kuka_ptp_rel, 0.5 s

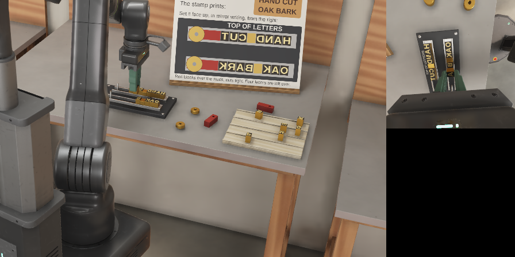R joints -26 28 88 0 64 103, 501 146 926, 0 0 -100, -97 -23 0, 17. Torso joints 368. Camera -920 -749 1800, 77 38 -52, 48 -88 7

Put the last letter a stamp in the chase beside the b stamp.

PTP_REL {A1 -0.92, A2 1.02, A3 0.61, A4 -0.40, A5 -1.47, A6 1.67}
GRIP(11.3)
